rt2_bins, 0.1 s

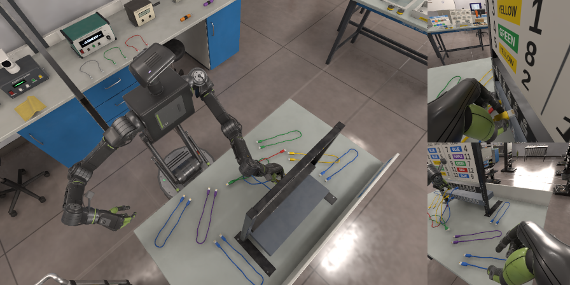R 332 -425 287, -12 63 -77, 98 18 -1, 14, tips 15 26 124, 15 68 125, 7 43 74, -10 41 66, -22 39 59. L 679 185 198, 56 5 -83, 0 -100 -6, 3, tips 16 -34 124, 16 -58 126, 6 -45 62, -10 -43 56, -22 -42 51. Base. Camera 809 -284 1322, -40 30 -87, 67 74 -6

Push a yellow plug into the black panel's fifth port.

0 128 128 128 128 128 128 219 128 128 128 128 128 128 128 128 128 128 128 128 128 128 128 129 128 128 128 128 128 255 128 128 128 128 128 128 128 128 128 128 128 128 128 128 128 128 128 128
